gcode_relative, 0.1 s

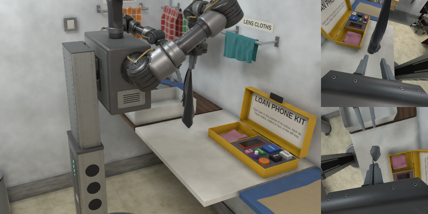R 421 2 1172, -1 21 -98, 100 2 -1, 2. L 421 154 1058, 1 -76 -65, -100 -2 0, 35. Base. Camera -403 -1389 1648, 39 83 -39, 90 -43 1

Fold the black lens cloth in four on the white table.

T1 G91 G1 X0.0 Y0.0 Z0.0 A0.0 B0.0 C0.0 S0.0
